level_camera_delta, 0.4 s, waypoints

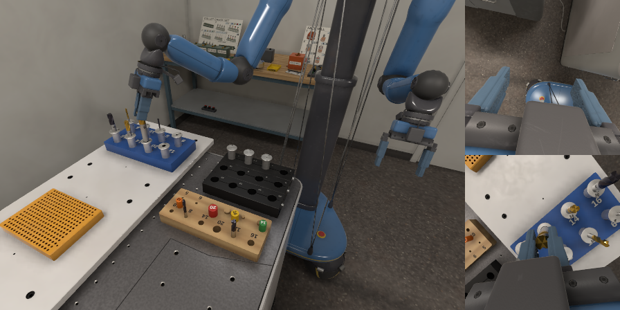R -277 357 682, -32 92 -22, -57 0 82, 19. L 473 436 541, -16 93 -34, -91 0 42, 94. Base. Camera 1449, 1 60 80, 100 -1 0

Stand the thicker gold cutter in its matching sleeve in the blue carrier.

R501503500500500500481 L500500500 B500500500
